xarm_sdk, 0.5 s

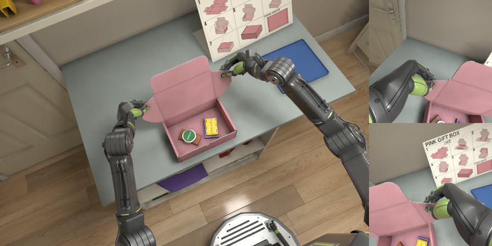R 677 -118 1044, 22 71 -67, 89 -43 -16, 0, tips 15 41 124, 28 51 124, 6 53 126, -10 43 56, -22 42 51. L 678 184 1048, 25 -71 -66, -88 -45 15, 0, tips 13 -42 123, 23 -53 125, 6 -54 126, -10 -42 56, -22 -42 51. Base. Camera 227 152 1867, 38 -8 -92, -40 -91 -9
right.set_servo_cartesian([677.2, -117.6, 1043.8, -166.6, -46.3, 54.3])
right.set_gripper_position(0)
right.move_thumb(15.2, 40.6, 123.8)
right.move_index(28.1, 50.9, 124.4)
right.move_middle(6.4, 53.2, 125.6)
right.move_ring(-10.1, 42.9, 55.5)
right.move_little(-21.9, 42.1, 50.7)
left.set_servo_cartesian([678.0, 183.8, 1047.5, 167.1, -47.1, -53.5])
left.set_gripper_position(0)
left.move_thumb(13.4, -41.8, 123.5)
left.move_index(23.4, -52.8, 124.7)
left.move_middle(6.1, -54.2, 126.2)
left.move_ring(-10.0, -42.5, 56.0)
left.move_little(-21.9, -41.8, 50.9)
base.move(0.0, 0.0, 0.0)

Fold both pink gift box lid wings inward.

right.set_servo_cartesian([649.5, -106.9, 1046.2, -173.7, -47.0, 39.6])
right.move_thumb(19.4, 75.0, 104.7)
right.move_index(19.7, 37.3, 117.7)
right.move_middle(4.5, 33.0, 112.9)
right.move_ring(-10.2, 43.3, 55.3)
right.move_little(-21.1, 41.3, 51.3)
left.set_servo_cartesian([649.8, 173.1, 1047.5, 173.9, -47.6, -39.0])
left.move_thumb(18.8, -75.1, 105.0)
left.move_index(19.3, -36.5, 116.8)
left.move_middle(4.1, -32.3, 113.3)
left.move_ring(-10.1, -43.1, 55.9)
left.move_little(-21.2, -41.0, 51.4)
base.move(-0.1, 0.1, 0.0)
